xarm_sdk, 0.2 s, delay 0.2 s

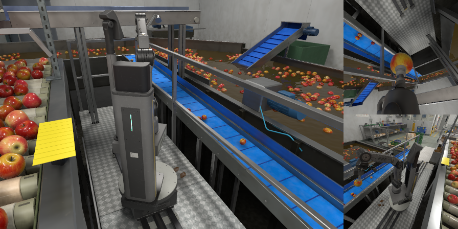R 406 132 1147, 44 17 -88, -24 97 7, 0. Base. Camera -1194 -402 1395, 88 17 -44, 19 -98 0
arm.set_servo_cartesian([406.2, 131.7, 1146.6, 175.7, 28.2, -167.9])
arm.set_gripper_position(0)
base.move(0.0, 0.0, 0.0)

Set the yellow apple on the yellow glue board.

arm.set_servo_cartesian([406.7, 130.7, 1146.2, 175.7, 28.2, -167.9])
base.move(-55.3, -39.9, 10.2)
